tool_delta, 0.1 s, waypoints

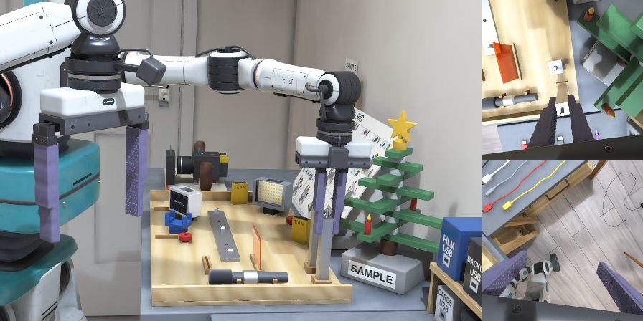R -172 283 819, 0 100 0, -59 0 -80, 128. L 179 410 1199, -1 100 0, 99 1 13, 19. Base. Camera 535, 1 24 97, 100 -5 0

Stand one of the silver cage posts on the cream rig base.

R500501500500501500500 L503500449499501500488 B500500500
